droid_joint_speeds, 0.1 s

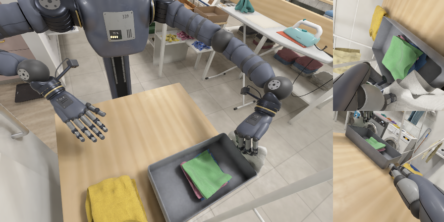R joints 59 82 -71 136 54 -39 46, 440 -217 903, 12 24 -96, 91 37 21, 29, tips 56 104 74, 26 144 97, 4 151 105, -17 145 97, -40 123 85. L joints 83 29 -76 41 -70 63 83, 757 238 927, 50 5 -87, 0 100 6, 0, tips 17 -41 125, 22 -53 127, 6 -50 126, -13 -47 121, -27 -49 109. Torso joints 628. Base. Camera 818 -161 1389, -52 36 -77, 44 89 12

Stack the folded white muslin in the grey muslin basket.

[0.00, 0.00, 0.00, -0.01, 0.01, 0.01, -0.01, 0.70, 0.000, 0.000, 0.000, 0.000, 0.000, 0.000, 0.000, 0.000, 0.000, 0.000, 0.000, 0.000, 0.000, 0.000, 0.000, 0.08, -0.13, -0.13, 0.20, -0.17, -0.10, 0.39, 0.99, 0.000, 0.000, 0.000, 0.000, 0.000, 0.000, 0.000, 0.000, 0.000, 0.000, 0.000, 0.000, 0.000, 0.000, 0.000, 0.000, 0.000, 0.000, 0.00]
